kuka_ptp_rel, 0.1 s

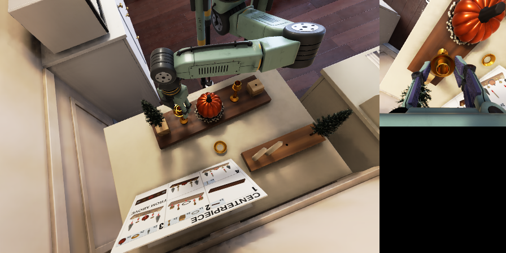R joints -41 110 78 116 -113 -92 -58, 613 -150 145, 0 0 -100, 33 94 0, 52. Torso joints 618. Base. Camera 906 7 754, -34 -16 -93, -15 98 -12

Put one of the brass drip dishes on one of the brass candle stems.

PTP_REL {A1 0.02, A2 -0.08, A3 0.13, A4 0.01, A5 0.11, A6 0.07, A7 0.01}
GRIP(43.7)
